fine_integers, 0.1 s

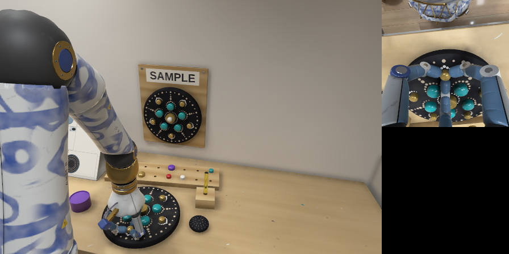R 336 76 823, -1 0 -100, 41 91 -1, 15, tips 0 -16 132, 14 8 132, -14 8 132. Base. Camera -44 -263 1377, 82 36 -44, 41 -91 1
33565,7584,82257,-6586,-30636,70,1541,0,-1591,13155,1364,751,13176,-1353,783,13161,0,0,0

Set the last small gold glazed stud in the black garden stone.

33569,7587,82172,-6586,-30632,77,1876,0,-1758,13136,1529,883,13135,-1420,834,13132,-1,4,0
